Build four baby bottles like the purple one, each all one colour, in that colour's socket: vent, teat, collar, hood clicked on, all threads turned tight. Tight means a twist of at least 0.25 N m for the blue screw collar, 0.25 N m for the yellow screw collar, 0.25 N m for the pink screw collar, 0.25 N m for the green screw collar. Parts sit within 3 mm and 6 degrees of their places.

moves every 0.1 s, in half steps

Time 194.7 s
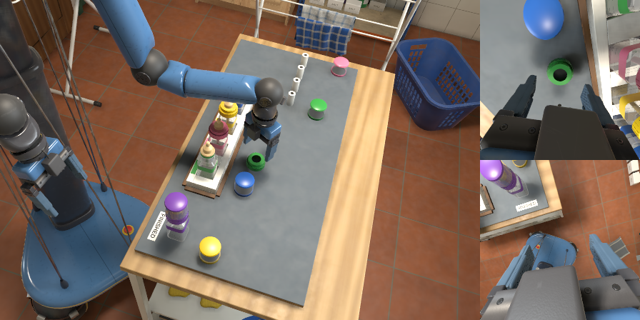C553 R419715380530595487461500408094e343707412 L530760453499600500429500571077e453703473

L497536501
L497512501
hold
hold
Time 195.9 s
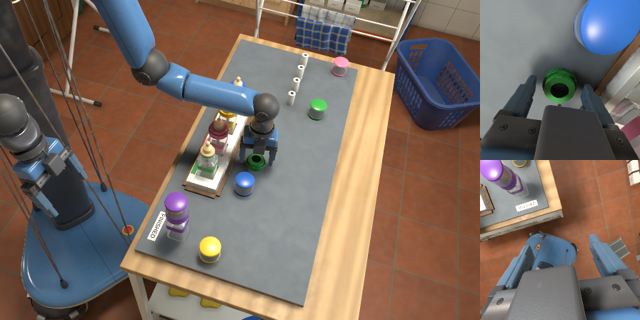C553 R420715380530595487461500408094e343707412 L530773453500600500400500501077e453703473

L500514500500454500500
L500508500500470500467
L500504500500486500500
hold
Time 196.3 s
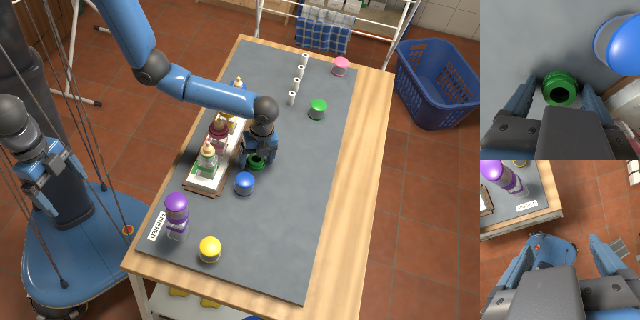C553 R420715380530595487461500408094e343707412 L530775453500600500403500476077e453703473

hold
hold
hold
hold
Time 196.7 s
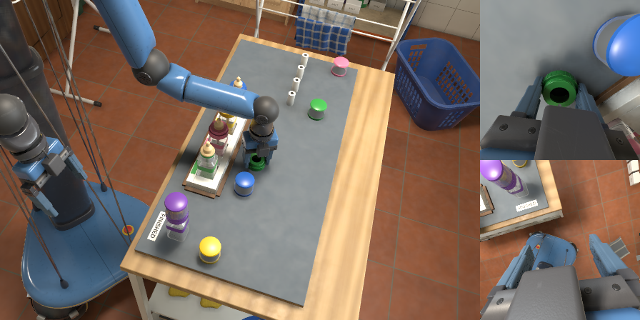C553 R420715380530595487461500408094e343707412 L530775453500600500403500476055e454703473

hold
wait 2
L500466500500498500500
L500430500
L498408499
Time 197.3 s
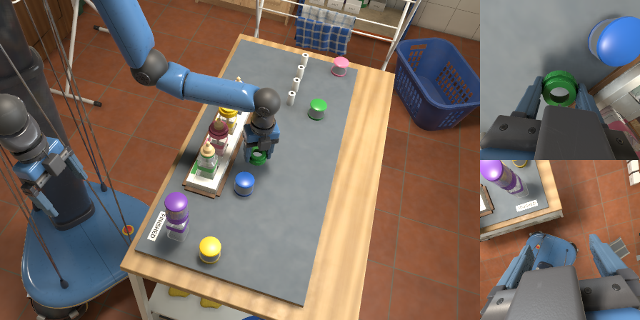C553 R420715380530595487461500408094e343707412 L530765453500600500403500475055e452703473

L496398500502496501500
L489398496502480501500
L478408490502462501500
L468436487500448500500
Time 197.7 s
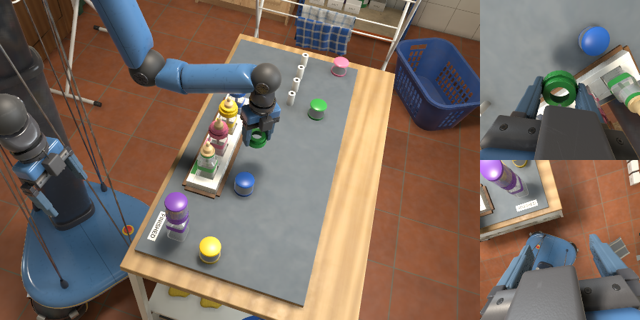C553 R420715380530595487461500408094e343707412 L526744451501600501410501456055e451703472

L462460486500438500500
L459472486500434500500
L460476485497434498500
L459480484494434494500
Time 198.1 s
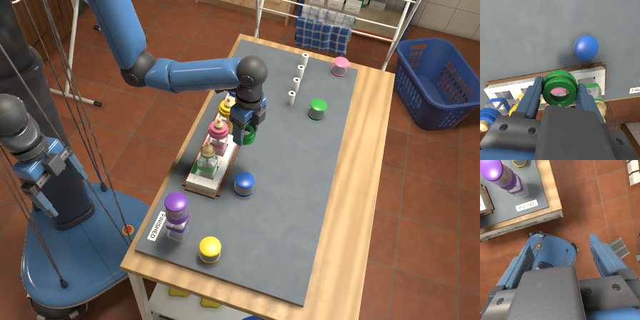C553 R420715380530595487461500408094e343707412 L517738448502600499443501418055e446705473

L459478484495434493500
L459478486492434493500
L459478486491434492500
L459478486490434494500
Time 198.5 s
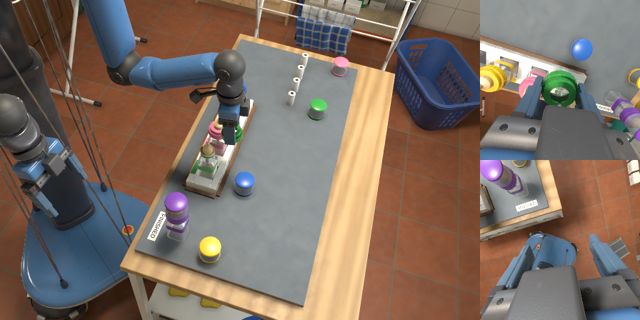C553 R420715380530595487461500408094e343707412 L508733444510599496490497401055e436707475

L460478485489436496500
L460480485486436497500
L462480486485434498500
L460480485486434501500
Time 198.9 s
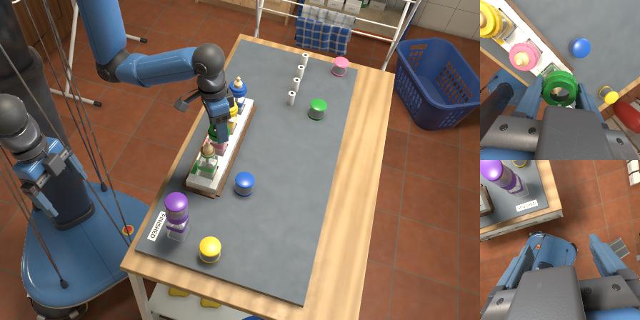C553 R420715380530595487461500408094e343707412 L499728441515599492539487409055e429707478

L460486485487438502500
L469508490492450507500
L479526493498464512500
L489520496500480509500
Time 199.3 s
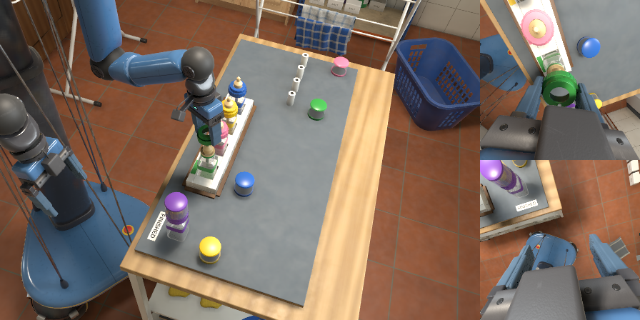C553 R419715380530595487461500408094e343707412 L493730439512599492568486428055e425707480

hold
L500502500
hold
L500502500502500501500
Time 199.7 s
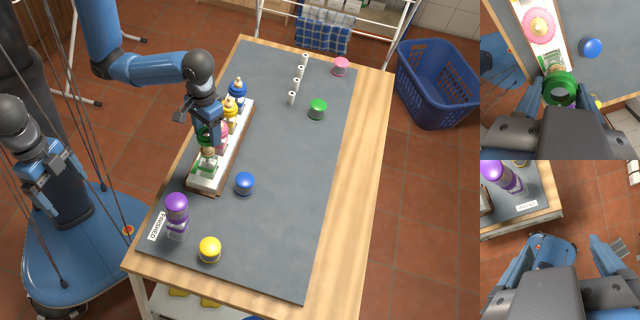C553 R420715380530595487461500408094e343707412 L493731439512599492569486429055e424707481

L500520500506500506500
L500540500509500512500
L503550499510500515500
L503550499508500514500
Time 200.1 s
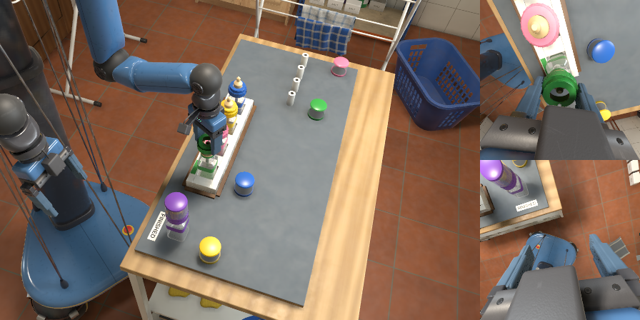C553 R419715380530595487461500408094e343707412 L493740439502600499570498429055e427707479

L500538500505500507500
L499526502501500503500
L497522501
L497520501
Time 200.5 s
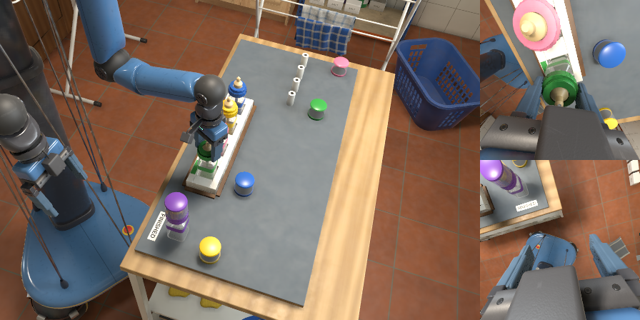C553 R419715380530595487461500408094e343707412 L493747439500600500570500429055e427707479

L500512500
hold
hold
L501502498500542500500
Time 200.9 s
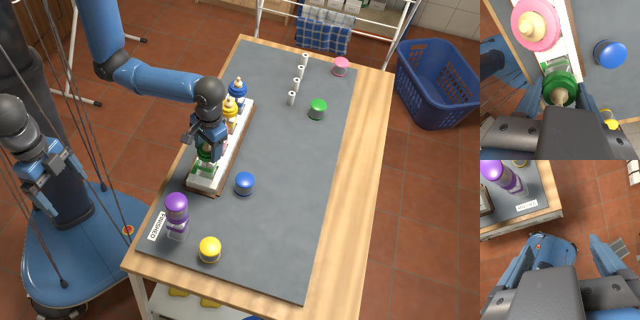C553 R419715380530595487461500408094e343707412 L493747439500600500567500426055e427707479

L501502498500586500500
L500502500500600500500
L500502500500602500500
L500502500500602500500
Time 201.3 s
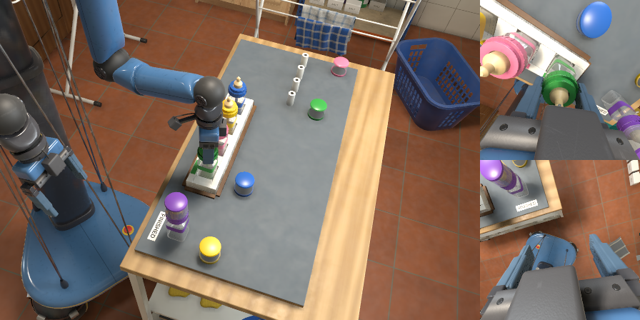C553 R419715380530595487461500408094e343707412 L493747439500600500497500400055e427707479

L500502500500600500500
L500502500500600500500
L500502500500602500500
L500502500500602500500
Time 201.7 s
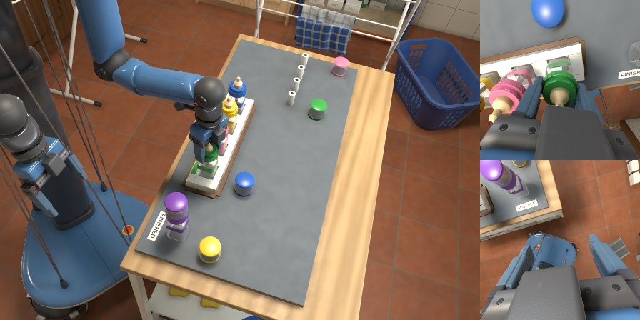C553 R419715380530595487461500408094e343707412 L493748439500600500429500430055e427707479

L500502500500602500500
L500502500500602500500
L500502500500600500500
L500502500500600500500
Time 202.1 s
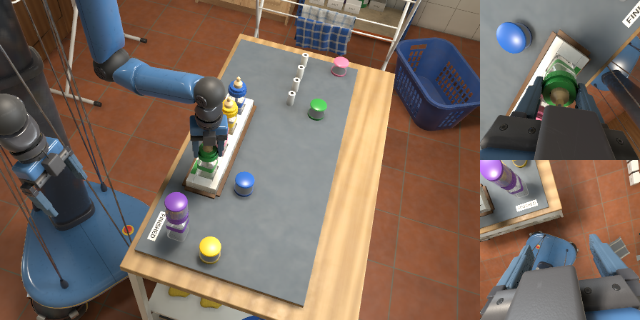C553 R419715380530595487461500408094e343707412 L493748439500600500400500499055e427707479

L500502500500602500500
L500502500500602500500
L500502500500602500500
L500502500500602500500
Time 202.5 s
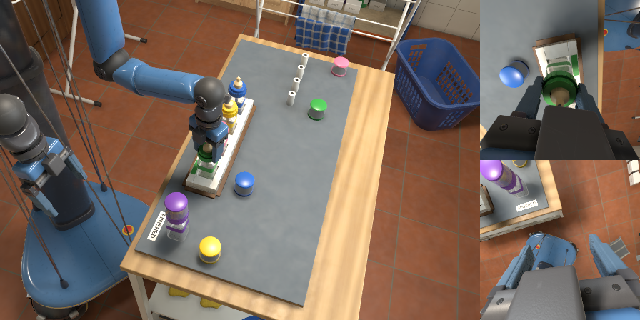C553 R419715380530595487461500408094e343707412 L493748439500600500428500570055e427707479

L500502500499600502500
L500502500499600502500
L500502500500602500500
L498502499500602500500
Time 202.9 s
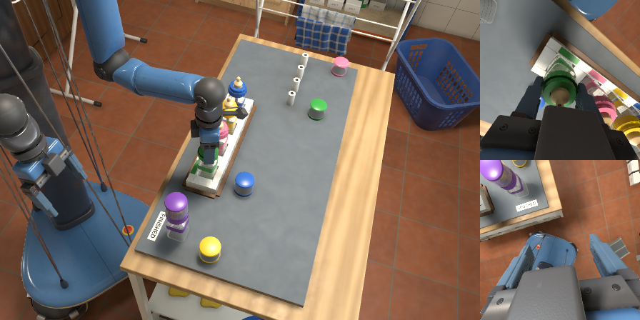C553 R419715380530595487461500408094e343707412 L493748439500600500497500600055e427707479

L500502500499594502511
L500500500499560502500
hold
hold
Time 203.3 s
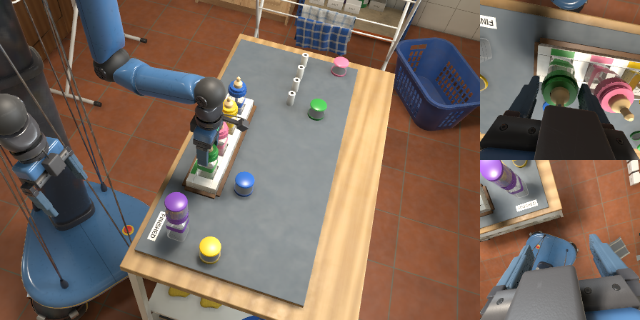C553 R420715380530595487461500408094e343707412 L493748439500600500532500595066e427707479

hold
L500500500
L500500500500492500500
L500500500500456500500
L500500500500416500500
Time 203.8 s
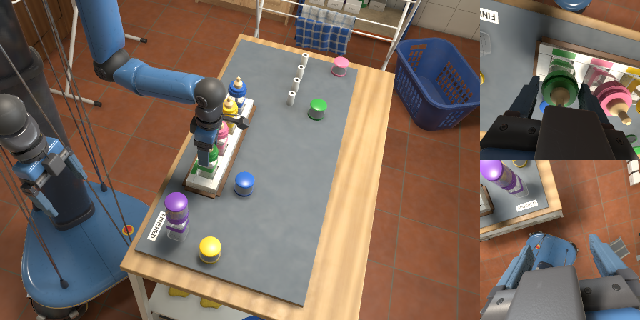C553 R419715380530595487461500408094e343707412 L493748439499600500517500598066e427707479

L500500500500400500500
L500498500501396498500
L500498500501396498500
L500500500500396500500
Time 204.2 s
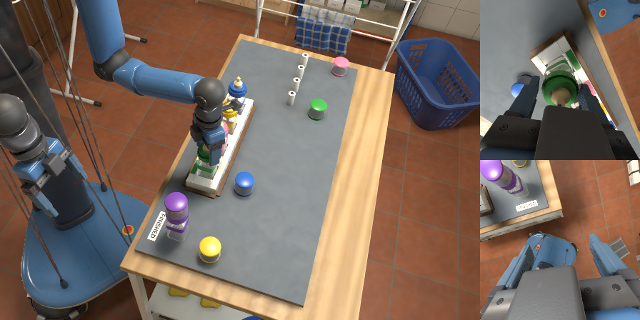C553 R420715380530595487461500408094e343707412 L493748438500600500443500582066e427707479

L500500500500396500500
L500500500500396500500
L500500500500396500500
L500500500500396500500
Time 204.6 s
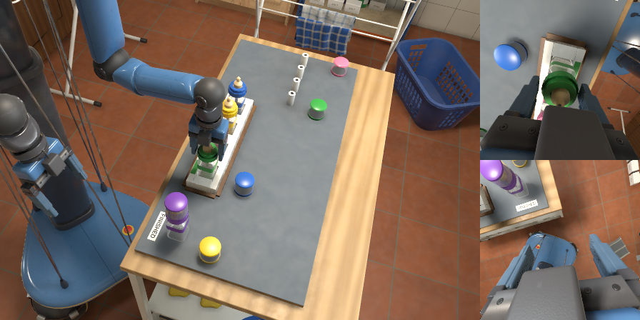C553 R420715380530595487461500408094e343707412 L493748438500600500401500515066e427707479

L500500500500396500500
L497500501500396500500
L499498502500396500500
L500498500500396500500
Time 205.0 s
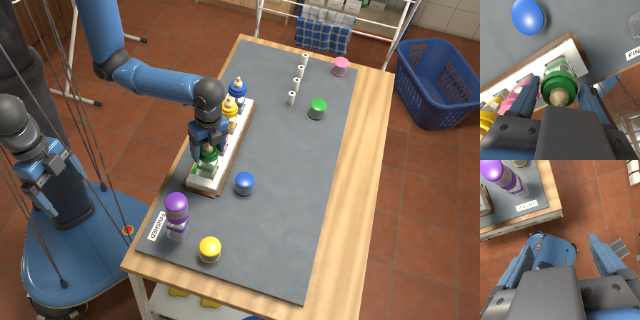C553 R419715380530595487461500408094e343707412 L493748439500600500420500440066e427707479

L500500500500396500500
L500500500500396500500
L500500500500396500500
L500500500500396500500
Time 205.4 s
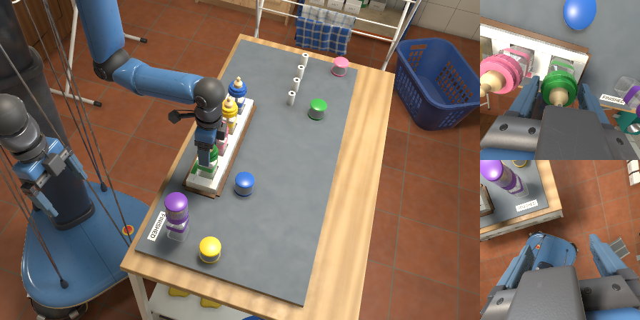C553 R420715380530595487461500408094e343707412 L493748439500600500488500401066e427707479

L500500500500396500500
L500498500500396500500
L500498500500396500500
L500500500500396500500
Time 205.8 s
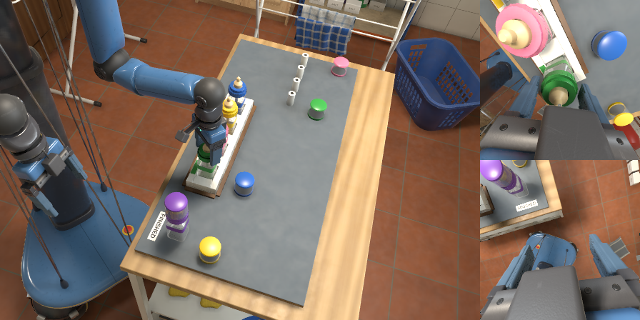C553 R420715380530595487461500408094e343707412 L493748439500600500555500417066e427707479

L500500500500396500500
L500500500500396500500
L500500500500396500500
L500500500501396498500
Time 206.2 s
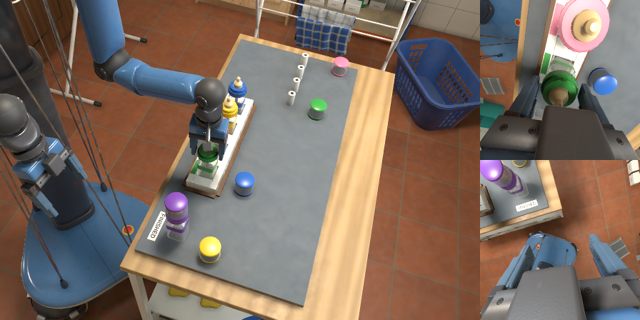C553 R420715380530595487461500408094e343707412 L493748439499600500600501492066e427707479

L500498500501396498500
L498498499500404500500
L500500500500440500500
L500500500500480500500
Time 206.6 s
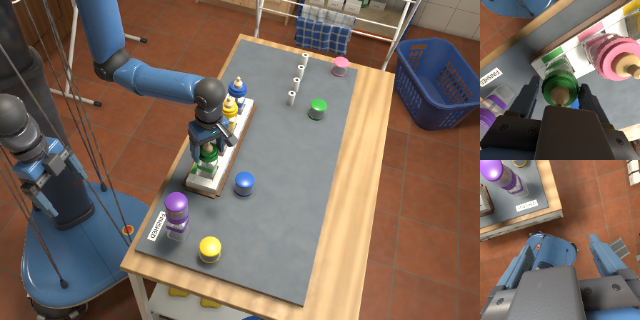C553 R419715380530595487461500408094e343707412 L493748438500600500584500554066e427707479

hold
L499500502500500500477
hold
hold
hold
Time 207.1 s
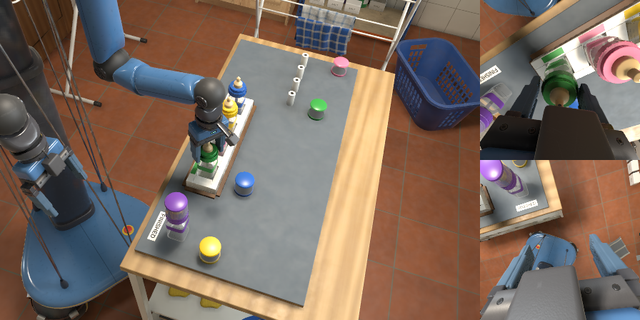C553 R419715380530595487461500408094e343707412 L493748439500600500583500556057e427707479

hold
hold
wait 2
L500500500500544500500
L500500500500588500500
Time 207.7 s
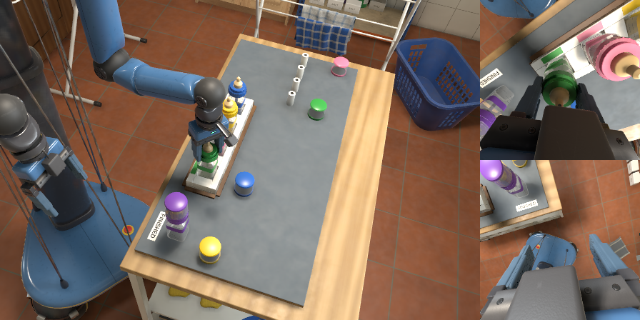C553 R420715380530595487461500408094e343707412 L493748439500600500590500544056e427707479

L500500500500602500500
L500500500500602500500
L500500500499602502500
L500500500499602502500
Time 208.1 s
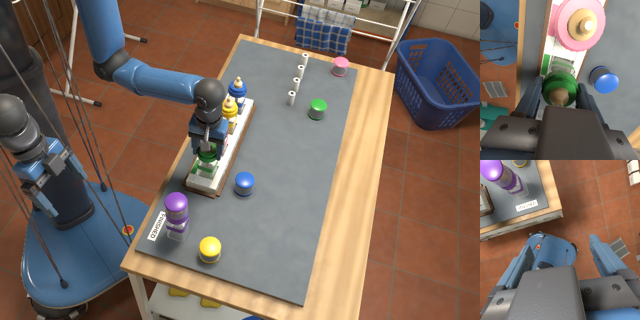C553 R419715380530595487461500408094e343707412 L493748439500600501595500467056e427707479

L500500500500602500500
L498500499500602500500
L498500499499602502500
L500500500499602502500
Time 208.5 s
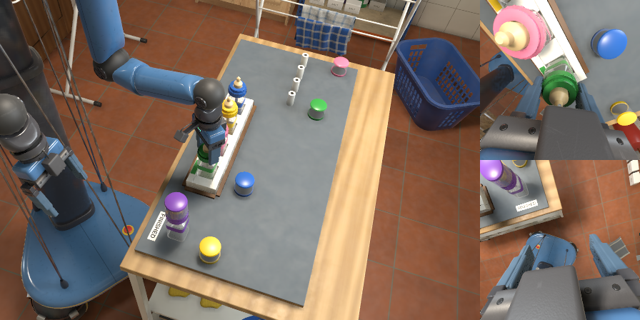C553 R420715380530595487461500408094e343707412 L493748439500600501552500415056e427707479

L500500500499602502500
L498500499499602502500
L498500499499604502500
L498500499499602502500
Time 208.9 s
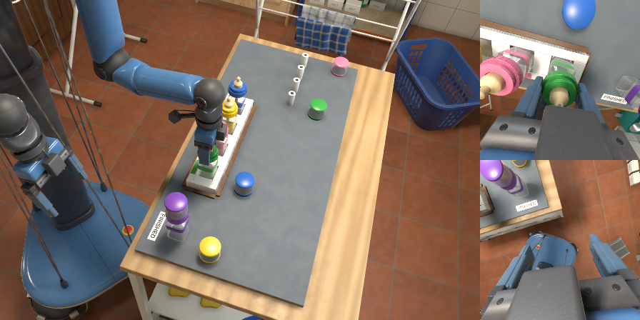C553 R420715380530595487461500408094e343707412 L493749439500600500467500406056e427707479

L498500499499602502500
L498500499499602502500
L498500499499602502500
L498500499499602502500
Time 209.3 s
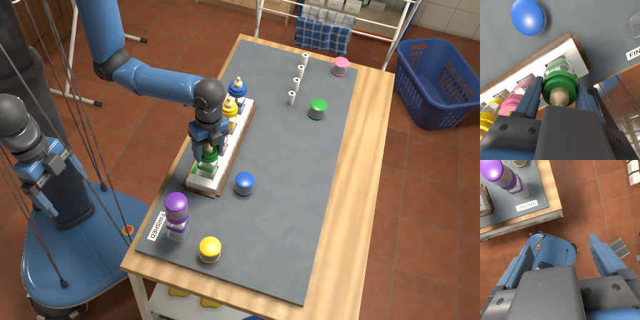C553 R420715380530595487461500408094e343707412 L493749439500600500410500457056e427707479

L498500499499602502500
L498500499499602502500
L500500500499604502500
L500502500500604500500
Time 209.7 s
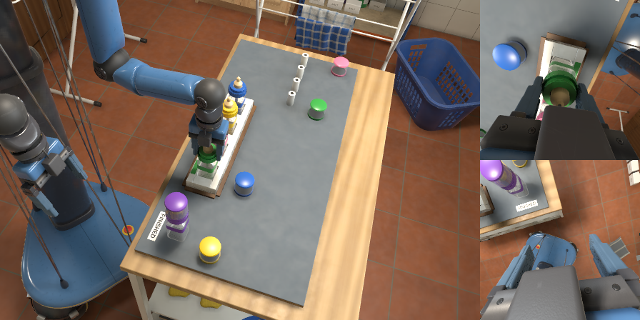C553 R420715380530595487461500408094e343707412 L493749439500600500406500534056e427707479

L498502499500602500500
L498500499500602500500
L500502500499602502500
L500502500499596502500
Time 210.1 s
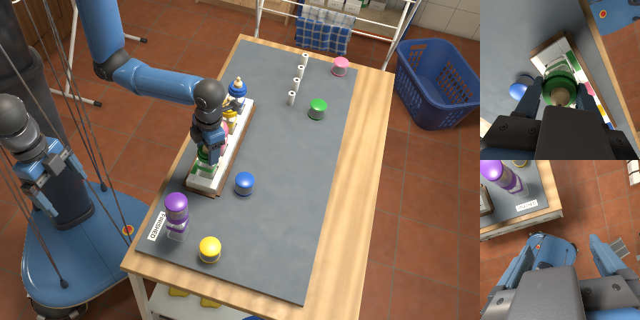C553 R419715380530595487461500408094e343707412 L493749438500600500458500591056e427707479

L500500500500566500500
L500500500500534500500
L500500500500522500500
L500500500500518500500
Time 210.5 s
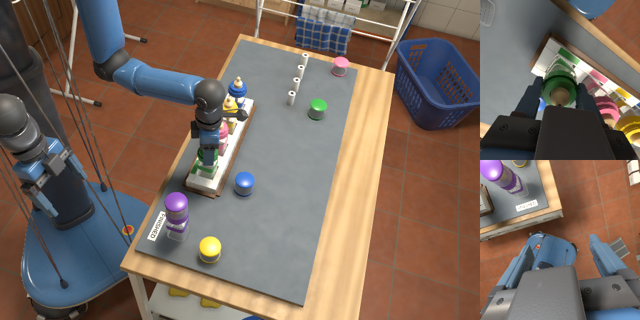C553 R419715380530595487461500408094e343707412 L493749438500600500492500600056e427707479

L500500500500518500500
L500500500500518500500
L500500500500518500500
L500500500500520500500
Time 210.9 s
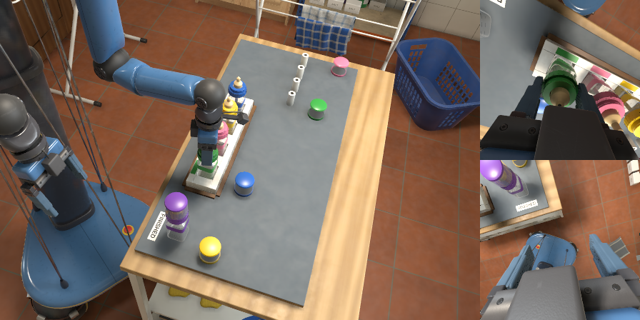C553 R419715380530595487461500408094e343707412 L493749439500600500504500600056e427707479

L500500500500522500500
L500500500500522500500
L500500500500518500500
L500500500500496500500
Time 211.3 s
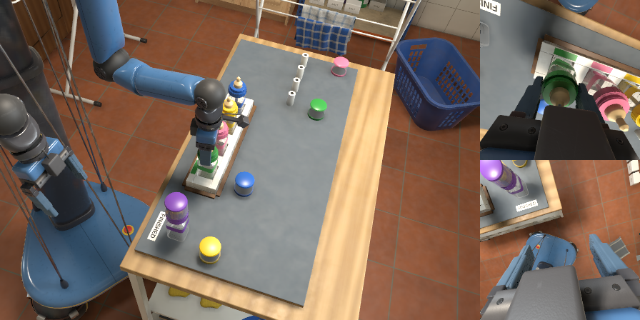C553 R420715380530595487461500408094e343707412 L493749439500600500515500599056e427707479

hold
L500500500500498500500
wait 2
L500500500500500500516
hold
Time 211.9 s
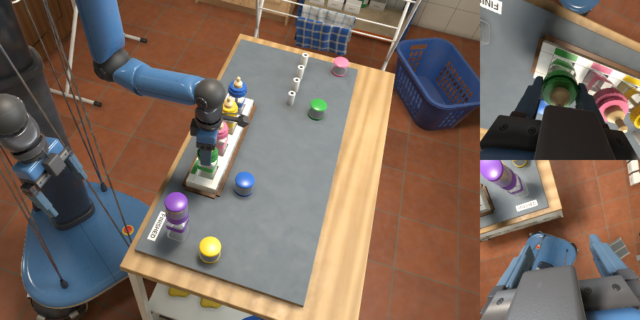C553 R419715380530595487461500408094e343707412 L493749439499600500512500599056e427707479

hold
hold
hold
hold
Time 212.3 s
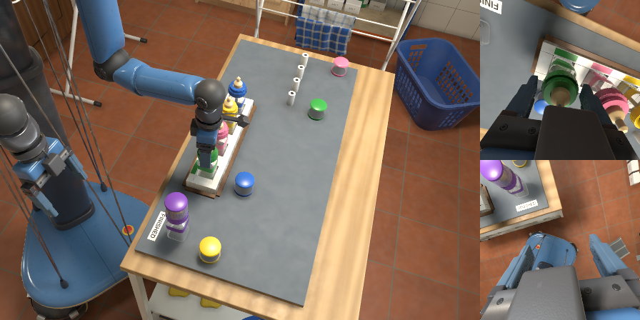C553 R420715380530595487461500408094e343707412 L493749438499600500512500599072e427707479

L500492500
L500464500499500497500
L499436502497500494500
L496414503491500483500
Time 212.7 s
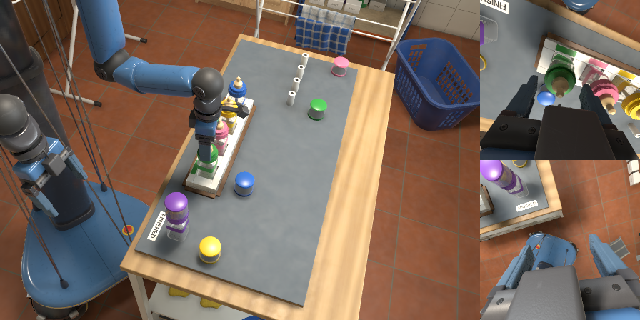C553 R420715380530595487461500408094e343707412 L493741439502600499512501599072e427707479

L495408497484498475500
L495426472482494479500
L500456443485490489504
L506500423494488506500
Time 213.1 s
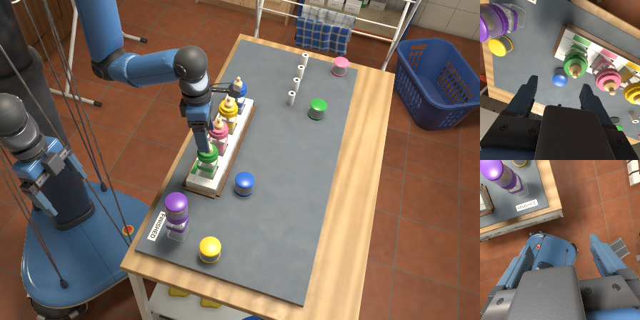C553 R419715380530595487461500408094e343707412 L493726430516598488507511599072e426707480

L509538414503488520500
L510552412507488524500
L509552414510486524500
L508550415512486523500
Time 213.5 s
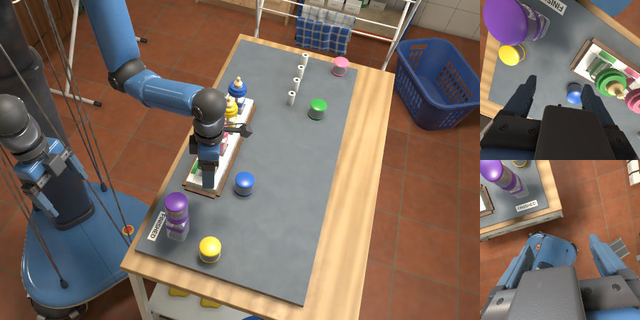C553 R420715380530595487461500408094e343707412 L495737411499600495496505600076e439705468

L507550414512486523500
L505552413507486516500
L505554413500484509500
L507556414497484505500
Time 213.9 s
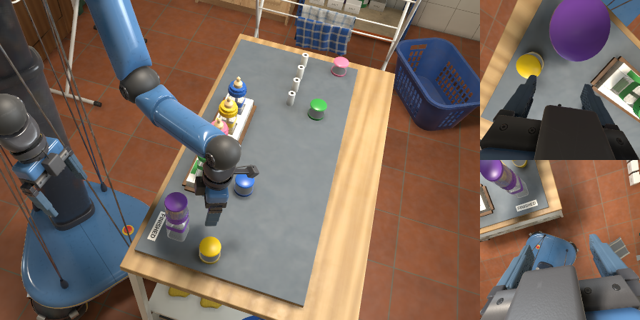C553 R419715380530595487461500408094e343707412 L496747394489599499486499599076e450700453

L506554416497486505500
L506546428498488503500
L503536445498490503500
L502520471497494501500
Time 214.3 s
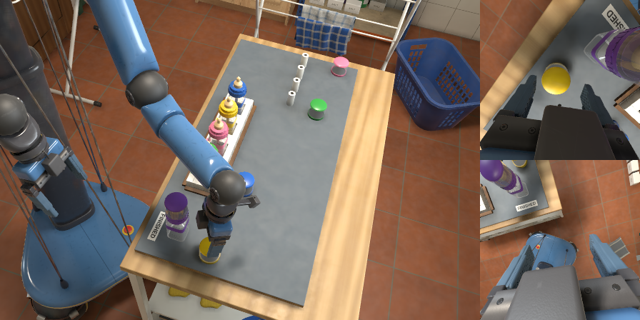C553 R420715380530595487461500408094e343707412 L497758377485599497476499597076e456693442

L502506492
hold
hold
hold
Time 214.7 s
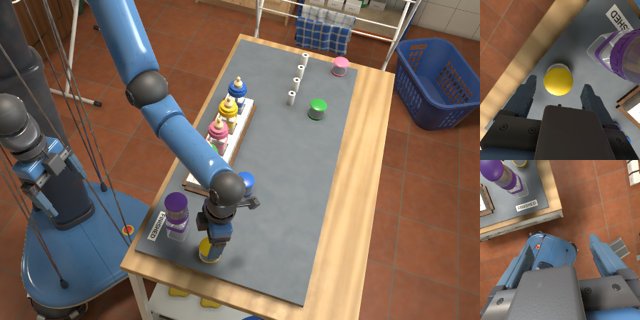C553 R419715380530595487461500408094e343707412 L498758377486599496475500597076e456693441

hold
hold
hold
L500500500
hold
